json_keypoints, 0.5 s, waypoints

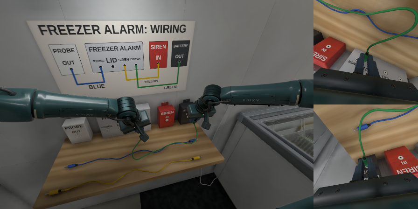R 529 -302 90, 41 -3 -91, 8 100 1, 11. L 525 -35 87, 41 -19 -89, -7 97 -24, 11. Base. Camera 115 -20 495, 81 -19 -55, -22 -97 0
{"right": {"points": [479.2, -298.7, 199.3, 527.7, -317.1, 90.0, 530.1, -286.2, 90.2]}, "left": {"points": [475.2, -12.6, 194.0, 523.7, -20.4, 83.4, 525.9, -50.2, 90.8]}, "base": [0.0, 0.0, 0.000]}

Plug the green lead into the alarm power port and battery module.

{"right": {"points": [498.2, -308.0, 174.2, 548.8, -317.2, 65.3, 548.7, -296.9, 65.4]}, "left": {"points": [496.3, -42.8, 171.8, 544.3, -60.0, 62.7, 544.7, -79.5, 67.8]}, "base": [-0.1, 0.0, 0.000]}
